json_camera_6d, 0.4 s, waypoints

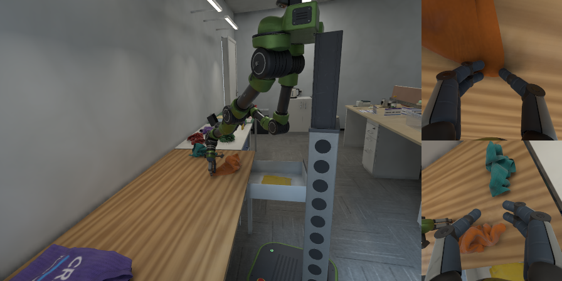R 135 -62 1765, -59 74 32, 46 -2 89, 38, tips 0 -28 146, 12 27 147, -12 27 147. L 8 209 1535, 6 96 27, -21 28 -94, 25, tips 0 21 145, 12 -21 146, -12 -21 146. Base. Camera 1411, -6 -96 -27
{"right": {"position": [0.135, -0.062, 1.765], "rotation": [-0.668, -0.668, 0.329, 0.456, -0.017, 0.890], "gripper": 0.038, "thumb": [0.000, -0.028, 0.146], "index": [0.012, 0.027, 0.147], "middle": [-0.012, 0.027, 0.147]}, "left": {"position": [0.008, 0.209, 1.535], "rotation": [0.976, -0.001, -0.220, -0.211, 0.277, -0.937], "gripper": 0.025, "thumb": [0.000, 0.021, 0.145], "index": [0.012, -0.021, 0.146], "middle": [-0.012, -0.021, 0.146]}, "base": [0.000, 0.000, 0.000]}

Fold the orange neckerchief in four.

{"right": {"position": [0.135, -0.062, 1.765], "rotation": [-0.668, -0.668, 0.329, 0.456, -0.017, 0.890], "gripper": 0.038, "thumb": [0.000, -0.028, 0.146], "index": [0.012, 0.027, 0.147], "middle": [-0.012, 0.027, 0.147]}, "left": {"position": [0.008, 0.214, 1.526], "rotation": [0.976, -0.001, -0.220, -0.211, 0.274, -0.938], "gripper": 0.013, "thumb": [0.000, 0.014, 0.145], "index": [0.012, -0.015, 0.146], "middle": [-0.012, -0.015, 0.146]}, "base": [0.000, 0.000, 0.000]}
